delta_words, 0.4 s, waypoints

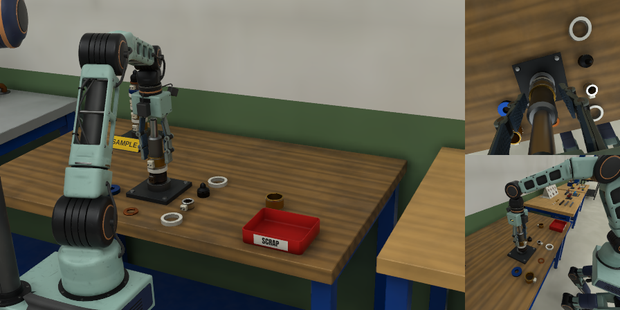R -245 699 1737, 0 100 0, 89 0 -46, 67. Base. Camera 818, -2 38 93, 100 4 0

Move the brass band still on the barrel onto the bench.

R away 1 close 23 B500500500
